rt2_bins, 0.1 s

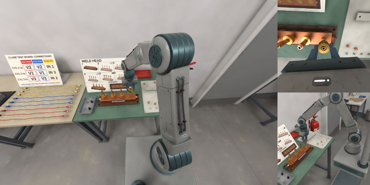R 500 191 130, 0 0 -100, 16 -99 0, 37. Base. Head -2 50. Camera 1 147 678, 65 -3 -76, -4 -100 0

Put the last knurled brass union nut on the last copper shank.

0 128 128 127 128 128 128 255 128 128 128 128 128
